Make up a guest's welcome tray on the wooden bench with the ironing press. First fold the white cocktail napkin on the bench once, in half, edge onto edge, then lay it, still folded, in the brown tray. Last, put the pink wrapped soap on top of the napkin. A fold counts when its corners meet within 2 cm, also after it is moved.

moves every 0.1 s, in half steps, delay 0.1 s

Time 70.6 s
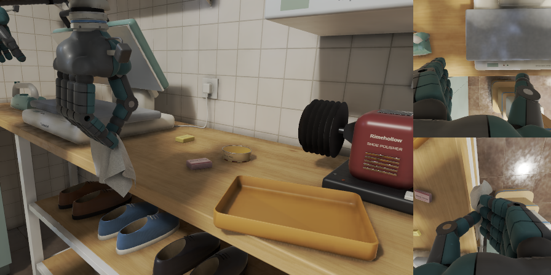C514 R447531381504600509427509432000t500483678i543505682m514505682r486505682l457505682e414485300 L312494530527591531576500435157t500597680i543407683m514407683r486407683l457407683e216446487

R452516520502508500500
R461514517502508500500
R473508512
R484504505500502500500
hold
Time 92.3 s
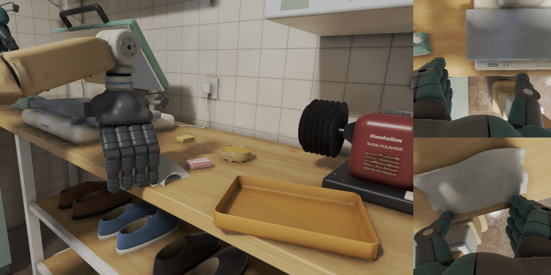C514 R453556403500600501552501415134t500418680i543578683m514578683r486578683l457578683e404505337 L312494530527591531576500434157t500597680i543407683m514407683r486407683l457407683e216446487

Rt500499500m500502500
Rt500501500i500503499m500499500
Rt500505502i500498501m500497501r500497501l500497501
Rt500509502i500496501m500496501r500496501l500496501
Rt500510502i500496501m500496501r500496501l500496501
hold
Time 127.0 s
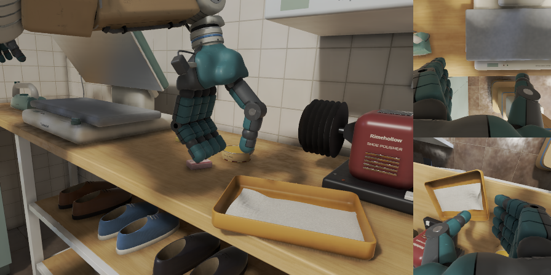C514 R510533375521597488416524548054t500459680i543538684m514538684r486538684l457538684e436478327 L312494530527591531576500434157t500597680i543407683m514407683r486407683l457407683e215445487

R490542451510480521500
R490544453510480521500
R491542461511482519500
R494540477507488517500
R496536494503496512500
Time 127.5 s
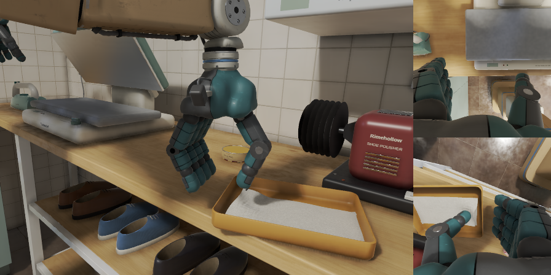C514 R508546363502600499406502534054t500459680i543538684m514538684r486538684l457538684e436475321 L312494530527591531576500434157t500597680i543407683m514407683r486407683l457407683e216445487

R499530508503500508500
R503524512502500504500
R503512518
R502502522500500500500
R504498524
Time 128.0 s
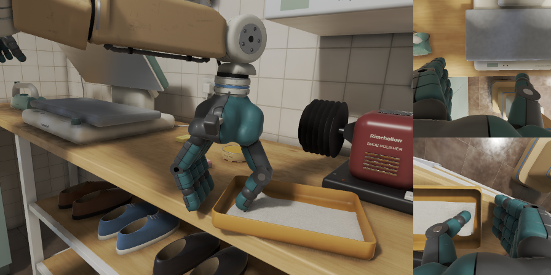C514 R509553366496600501406496533054t500459680i543538684m514538684r486538684l457538684e437476328 L313494530527591531576500434157t500597680i543407683m514407683r486407683l457407683e216445487

R506498525
R506500527
R506500525
R504500522
R504500522
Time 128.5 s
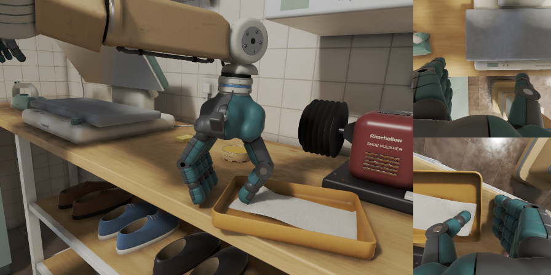C514 R511553373496600501406496533053t500459680i543538684m514538684r486538684l457538684e439476336 L312494530527591531576500434157t500597680i543407683m514407683r486407683l457407683e216445487

R504500522t500499500
R504500522
R503504516502500502500
R501504510
hold
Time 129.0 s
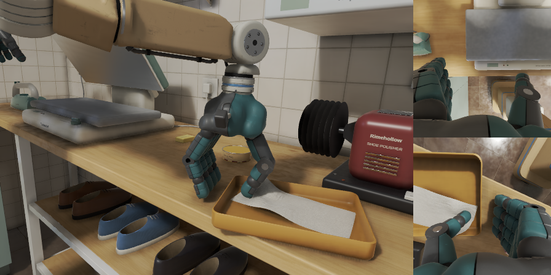C514 R513553379496600501406496533053t500459680i543538684m514538684r486538684l457538684e441475343 L312494530527591531576500434157t500597680i543407683m514407683r486407683l457407683e216445487

Rt500498500
hold
R496504498502500504500
Rt500498501
hold
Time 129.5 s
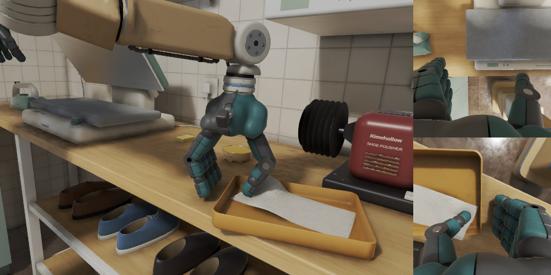C514 R513553379495600501406495533053t500459680i543538684m514538684r486538684l457538684e441474345 L312494530527591531576500434157t500597680i543407683m514407683r486407683l457407683e216445487

hold
R495504492
R491504485
R490504477t500498501
R488504469
R487504465
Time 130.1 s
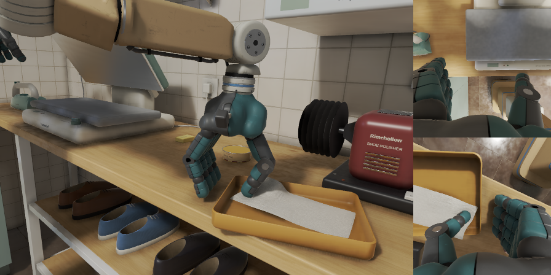C514 R513553378496600502406495533054t500458680i543538684m514538684r486538684l457538684e441475342 L312494531527591531576500434157t500597680i543407683m514407683r486407683l457407683e216445487

R487504467
R488504469t500499501
R488504469
R488504471t500500501
R488504469
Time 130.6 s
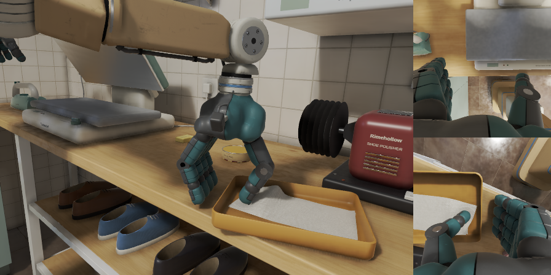C514 R511553371496600502405495532055t500458681i543538684m514538684r486538684l457538684e439476334 L312494530527591531576500434157t500597680i543407683m514407683r486407683l457407683e216445487

R488504469
R489504467
R490506473
R492506479
Rt500499500
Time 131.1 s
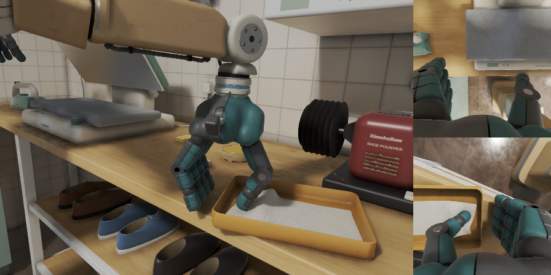C514 R509553365496600502405495532054t500459681i543538684m514538684r486538684l457538684e437476327 L312494530527591531576500434157t500597680i543407683m514407683r486407683l457407683e216445487

hold
hold
R496500494
R496494494t500499500
R498482498500502502500
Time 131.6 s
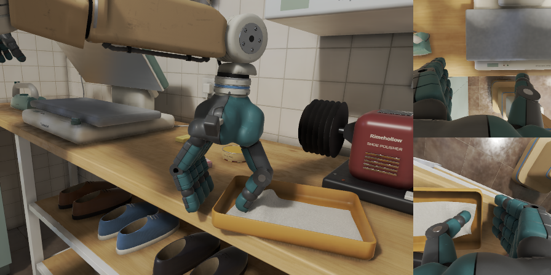C514 R508553364495600502406495532054t500459681i543538684m514538684r486538684l457538684e437476327 L312494530527591531576500434157t500597680i543407683m514407683r486407683l457407683e216445487

R500470504498502498500
R499456514497506490500
R498450522493512483500t500501500
R500450528491516481500
R503450532490516479500
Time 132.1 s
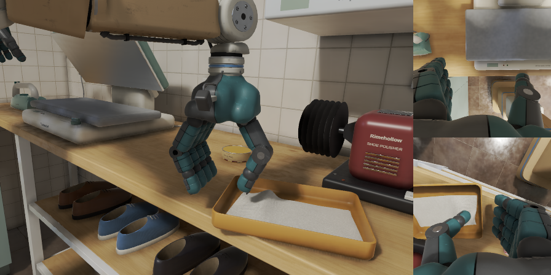C514 R509543368506600497409506540054t500459681i543538684m514538684r486538684l457538684e436476324 L312494530527591531576500434157t500597680i543407683m514407683r486407683l457407683e215445487

R503452532490516477500
R501454532492514479500
R500462524493512483500
R501472516495508488500
R499484508496504494500
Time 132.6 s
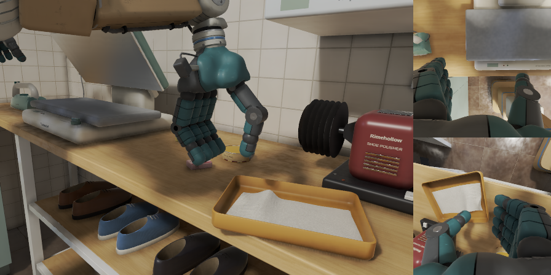C514 R510533375521597488416524549054t500459681i543538684m514538684r486538684l457538684e436478327 L312494530527591531576500434157t500597680i543407683m514407683r486407683l457407683e216445487

hold
hold
hold
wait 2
R498498502502504500500
R496498506504508500500t500503500i500497500m500497500r500497500l500497500
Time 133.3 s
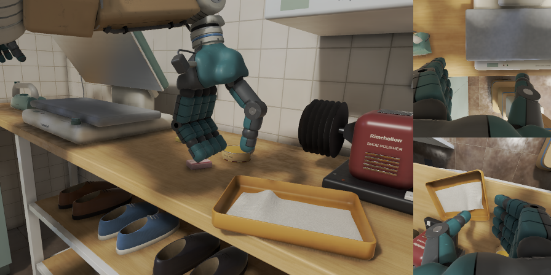C514 R511532376522597487417526550054t500459681i543538684m514538684r486538684l457538684e436479328 L312494530527591531576500434157t500597680i543407683m514407683r486407683l457407683e215445487

R493500515506512500500t500505500i500495500m500495500r500495500l500495500
R490502521510518499500t500505500i500495500m500495500r500495500l500495500
R488502529514526499500t500505500i500495500m500495500r500495500l500495500
R483502535516530499500t500503499i500499500m500499500r500499500l500499500
R485502537516530499500t500502500i500498500m500498500r500498500l500498500
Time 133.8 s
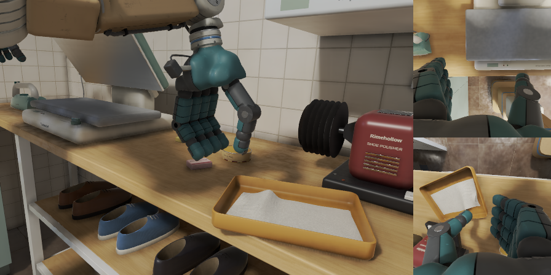C514 R509533381521597491426522563044t500463681i543533684m514533684r486533684l457533684e435480330 L312494530527591531576500434157t500597680i543407683m514407683r486407683l457407683e215445487

R485504535516530499500t500503500
R485504537516532499500t500506498i500497499m500497499r500497499l500497499
R485504539516532499500t500502500i500499500m500499500r500499500l500499500
R485504539518532499500
R483504539518532499500
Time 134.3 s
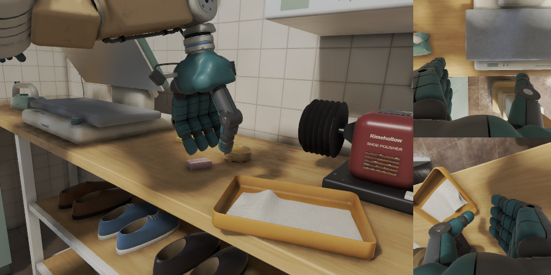C514 R505535392520598499448511585037t500467680i543531683m514531683r486531683l457531683e434482334 L312494530527591531576500434157t500597680i543407683m514407683r486407683l457407683e215445487

R483504537518532499500t500499500
R485504537518532499500t500499500
R485506537518534499500
R485504539516532499500
R483504537516530499500
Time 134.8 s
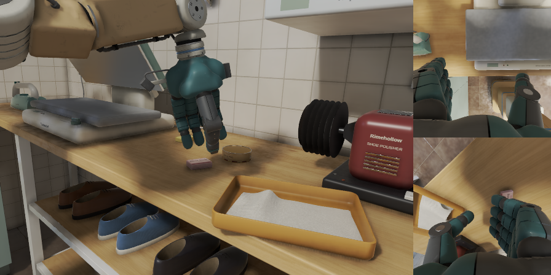C514 R502537403522597509478497597039t500466680i543531683m514531683r486531683l457531683e431486337 L312494530527591531576500434157t500597680i543407683m514407683r486407683l457407683e215445487

R485502535516530499500
R485504535516530499500
R485504535516530499500
R488504531514526499500
R490502525512522499500
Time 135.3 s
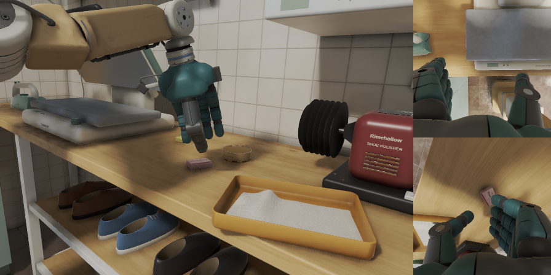C514 R498539414526595515507482598039t500466680i543531683m514531683r486531683l457531683e427491341 L312494530527591531576500434157t500597680i543407683m514407683r486407683l457407683e215445487

R493500517510514499500
R495498508506508500500
R498498502502504500500
hold
hold
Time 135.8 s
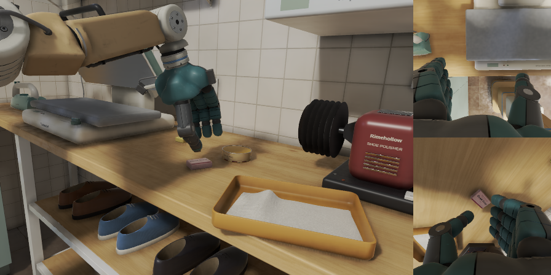C514 R496540418529594518519476595039t500466680i543531683m514531683r486531683l457531683e424493343 L312494530527591531576500434157t500597680i543407683m514407683r486407683l457407683e215445487

hold
hold
hold
R500498496
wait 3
R502504498
R506514498
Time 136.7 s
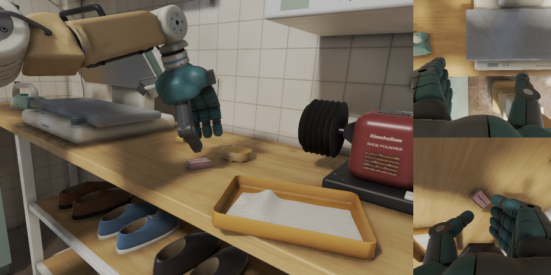C514 R497541418529594518519476595039t500466680i543531683m514531683r486531683l457531683e424493343 L312494530527591531576500434157t500597680i543407683m514407683r486407683l457407683e215445487

R512528501
R516538503
R516540503
R512534501
R508528501
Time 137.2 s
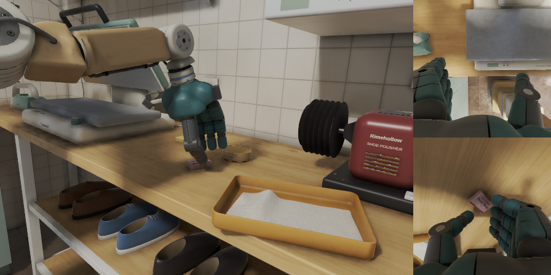C514 R500550419528594518519476595039t500466680i543531683m514531683r486531683l457531683e424493347 L312494530527591531576500434157t500597680i543407683m514407683r486407683l457407683e215445487

R506522500t500502500i500497500m500497500r500497500l500497500
R504516500t500505500i500495500m500495500r500495500l500495500
R502512498i500495500m500501500r500495500l500495500
Rt500504500i500495500m500502500r500495500l500495500
R500510494t500504500i500495500r500495500l500495500
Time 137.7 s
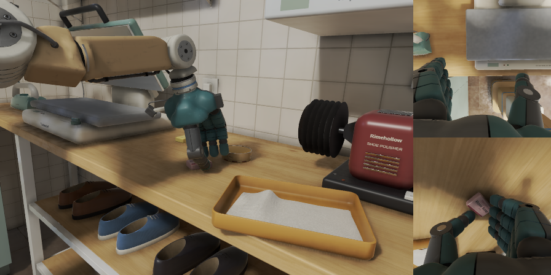C514 R502553421529594519518475595032t500470680i543528683m514528683r486528683l457528683e423493349 L312494530527591531576500434157t500597680i543407683m514407683r486407683l457407683e215445487

Rt500504500m500503500
Rt500499500i500495500r500495500l500495500
hold
Ri500495500r500495500l500495500
Ri500495500r500495500l500495500
Ri500495500r500495500l500495500
Ri500495500r500495500l500495500
Ri500494500r500494500l500494500
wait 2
R499506488t500499500i500504499m500504499r500504499l500504499
R499500488m500505499
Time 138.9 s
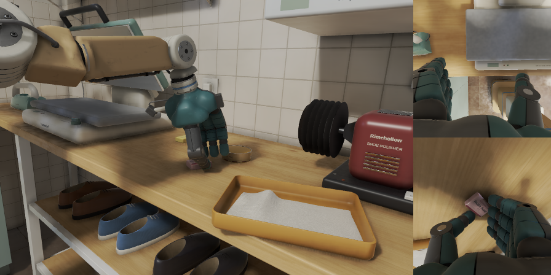C514 R502553421529594520518474595029t500470680i543524684m514524684r486524684l457524684e424493349 L312494530527591531576500434157t500597680i543407683m514407683r486407683l457407683e216446487

R499490490498500498500m500505499
R497478492500498494500t500496501i500503500m500505500r500503500l500503500
R495476492507492487500t500495500i500504500m500506500r500504500l500504500
R493480491512488481500m500504500
R491488489516486477500m500502500
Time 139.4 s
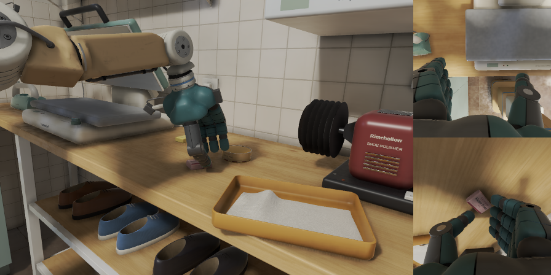C514 R502550420533592522515472595037t500467680i543530683m514530683r486530683l457530683e422495345 L312494530527591531576500434157t500597680i543407683m514407683r486407683l457407683e215445487

R492490493516486475500
R493494491516486473500
R492494493516486473500
R492496493514488481500
R494496496509492487500
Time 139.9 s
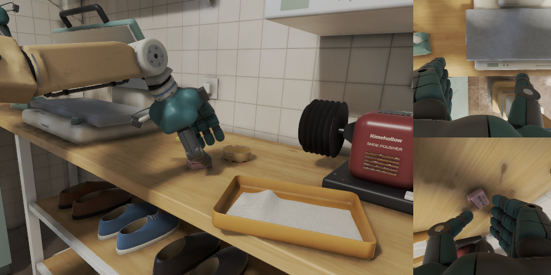C514 R500548419549578539494458591042t500465680i543532683m514532683r486532683l457532683e412500330 L312494530527591531576500434157t500597680i543407683m514407683r486407683l457407683e215445487

R498496496
hold
hold
hold
R500502498
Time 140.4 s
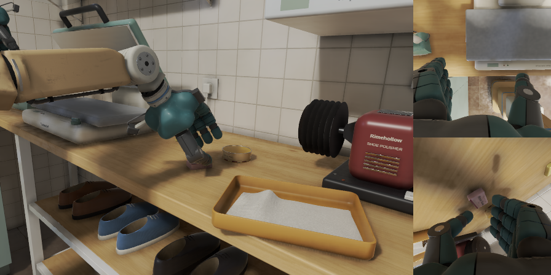C514 R499548418552573544488455589042t500464680i543532683m514532683r486532683l457532683e410500327 L312494531527591531576500434157t500597680i543407683m514407683r486407683l457407683e216445487

R502506500
R504514502
R506520504502502500500
R506520502
R504518500500500500500
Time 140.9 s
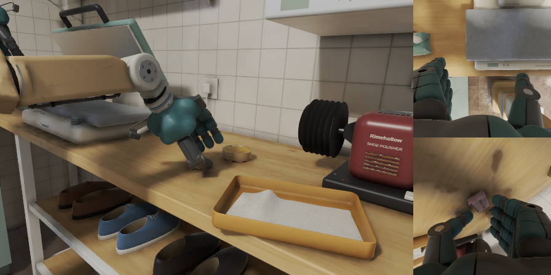C514 R501552420552573544489454588042t500465680i543532683m514532683r486532683l457532683e409501329 L312494530527591531576500434157t500597680i543407683m514407683r486407683l457407683e216445487

hold
Rt500501501i500498500m500498500r500498500l500498500
R500510498t500503501i500496500m500496500r500496500l500496500
Rt500503501i500496500m500496500r500496500l500496500
Rt500503501i500496500m500496500r500496500l500496500
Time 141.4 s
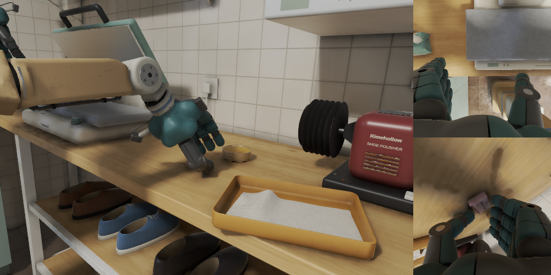C514 R501553420552573544488455589035t500469679i543530683m514530683r486530683l457530683e409501330 L312494530527591531576500434157t500597680i543407683m514407683r486407683l457407683e216446487

Rt500503501i500496500m500496500r500496500l500496500
Rt500503501i500496500m500496500r500496500l500496500
Rt500503501i500496500m500496500r500496500l500496500
Rt500503501i500496500m500496500r500496500l500496500
Rt500498500i500501500m500496500r500496500l500496500
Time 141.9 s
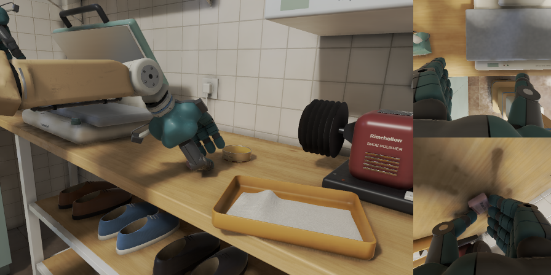C514 R501554420552573544489455589023t500475680i543524683m514524683r486524683l457524683e409502331 L312494530527591531576500434157t500597680i543407683m514407683r486407683l457407683e216446487

Rt500498500m500496500r500496500l500496500
Rm500496500r500496500l500496500
Rm500495500r500495500l500495500
hold
Rm500495500r500495500l500495500
Rm500495500r500495500l500495500
Rt500499501m500495500r500495500l500495500
Rm500495500r500495500l500495500
Rm500494500r500494500l500494500
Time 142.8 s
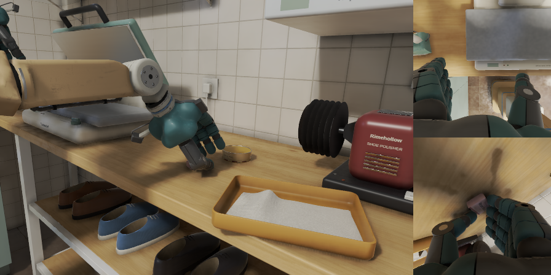C514 R501553420552573544488454588021t500474680i543520684m514520684r486520684l457520684e409502330 L312494530527591531576500434157t500597680i543407683m514407683r486407683l457407683e216445487

R498504494
Rm500494499r500494499l500494499
Rt500499500m500493499r500493499l500493499
hold
Rm500498499
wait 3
Rt500502499i500498499m500498499r500498499l500498499
Rt500507498i500496499m500496499r500496499l500496499
Rt500512496i500494498m500494498r500494498l500494498
Rt500513496i500493498m500493498r500493498l500493498
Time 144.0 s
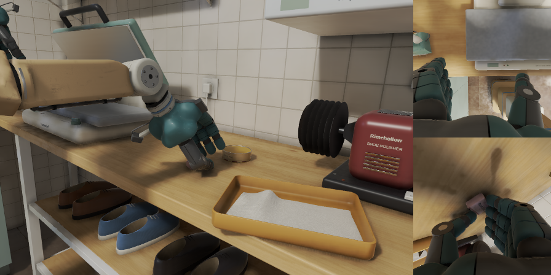C514 R501553420552573545489454588019t500474680i543519684m514519684r486519684l457519684e409502330 L312494530527591531576500434157t500597680i543407683m514407683r486407683l457407683e216445487

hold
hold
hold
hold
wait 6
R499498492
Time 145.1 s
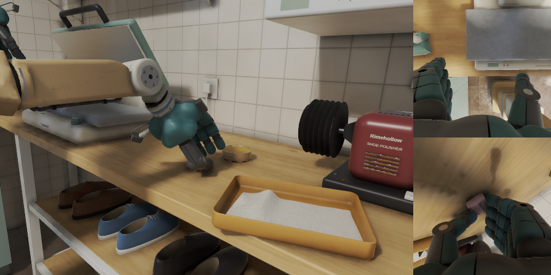C514 R501553420552573545489454588018t500475679i543519684m514519684r486519684l457519684e409501330 L312494530527591531576500434157t500597680i543407683m514407683r486407683l457407683e216445487

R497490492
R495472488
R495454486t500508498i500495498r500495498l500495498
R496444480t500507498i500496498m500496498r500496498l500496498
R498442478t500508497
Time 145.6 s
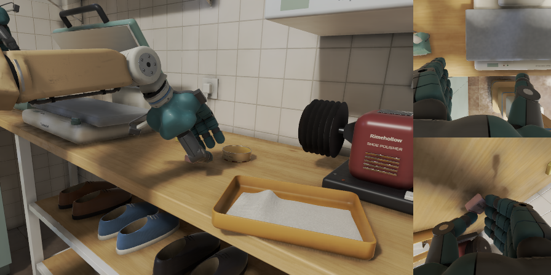C514 R500545417552573544489455588016t500475679i543517683m514517683r486517683l457517683e411499325 L312494530527591531576500434157t500597680i543407683m514407683r486407683l457407683e215445487

R500454478t500510497i500495498m500495498r500495498l500495498
R499468484
R501482490
R500490496t500506498i500497499m500497499r500497499l500497499
Rt500503499i500498499m500498499r500498499l500498499
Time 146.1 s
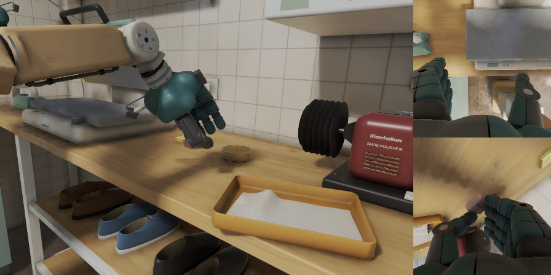C514 R500538414552573544489455588016t500475679i543517683m514517683r486517683l457517683e414496320 L312494530527591531576500434157t500597680i543407683m514407683r486407683l457407683e216445487

hold
R500498498
R505498490500502500500
R512496481500504500500
R525496464500508502500
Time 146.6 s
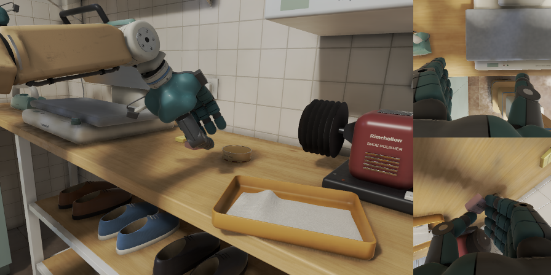C514 R501538413552573543490455589017t500474680i543517683m514517683r486517683l457517683e414496320 L312494530527591531576500434157t500597680i543407683m514407683r486407683l457407683e216445487

R538494449500512502500
R549494434500516502500
R558496422500520502500t500505499
R563496415498522500500
R563496413498522500500t500506498r500497499l500497499
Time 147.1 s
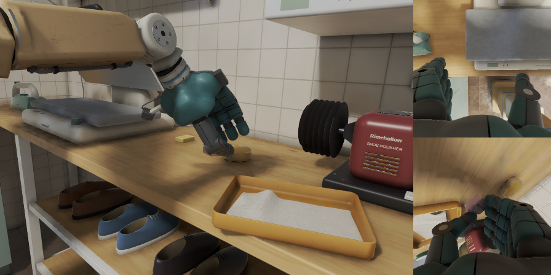C514 R515537394557575534505455589017t500474680i543517683m514517683r486517683l457517683e421487311 L312494530527591531576500434157t500597680i543407683m514407683r486407683l457407683e216445487

R563498415500522502500t500508498i500497499m500497499
R565498415500520502500t500509497m500496499r500496499l500496499
R560500420498520502500t500510497i500496499
R558502422498520502500t500509497
R554508426498520500500t500510497
